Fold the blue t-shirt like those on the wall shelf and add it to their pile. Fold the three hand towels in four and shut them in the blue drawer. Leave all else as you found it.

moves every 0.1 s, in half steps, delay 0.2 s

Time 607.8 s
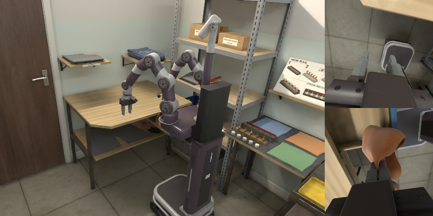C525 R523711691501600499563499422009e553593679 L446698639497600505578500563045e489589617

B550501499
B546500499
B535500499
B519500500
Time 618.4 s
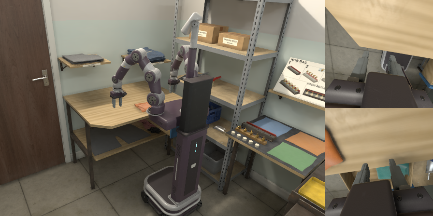C525 R538702773500600500578500562046e556593730 L425699666497600504578500562045e468589643

R488500489500508500500
R475500477502518501496
R460502467502526501500
R451504458500532503497
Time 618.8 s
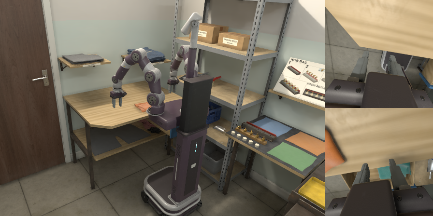C525 R536703771500600500582500557042e555593728 L425698666497600504578500562045e468589643

R447504454500536503500
R447502454502536504497
R447502454502536504500
R444504455502536504497
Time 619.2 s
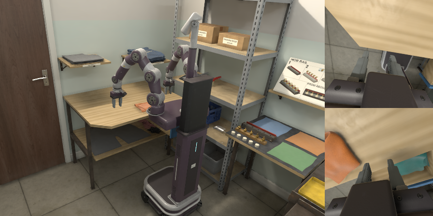C525 R525704762499600502593500536036e550592724 L425699666497600504578500562045e468589643

R445504453500536503500
R447506454500536503500
R450508457499536504500
R453508456499534504500
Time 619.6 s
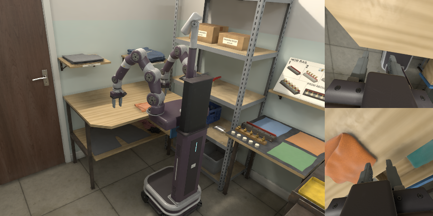C525 R513705752498600504600502510033e543592719 L425699666497600504578500562045e468589643

R453510456499534504500
R453512456499536504500
R454512457498536503500
R454512457498536503500
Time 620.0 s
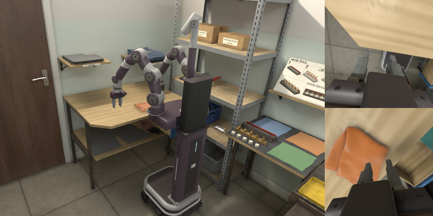C525 R503707743497600505599504484033e537594715 L425699666497600504578500562045e468589643

R457512457499536504500
R457512457500536503500
R455512456500536503500
R455514456498536503500
